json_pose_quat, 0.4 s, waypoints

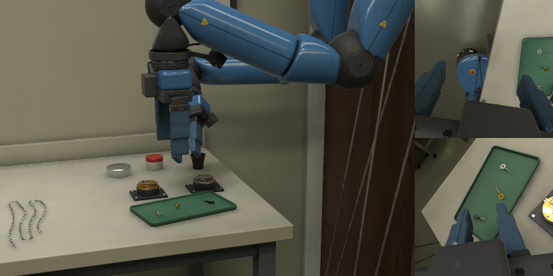R 451 -111 99, 21 72 -66, 77 -54 -34, 33. L 538 126 193, 0 0 -100, 0 -100 0, 94. Camera 801 1222 485, -28 -93 -25, -96 29 -1
{"right": {"position": [0.451, -0.111, 0.099], "rotation": [0.316, -0.838, -0.361, -0.261], "gripper": 0.033}, "left": {"position": [0.538, 0.126, 0.193], "rotation": [0.000, -1.000, 0.000, 0.000], "gripper": 0.094}}

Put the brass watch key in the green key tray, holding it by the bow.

{"done": true}
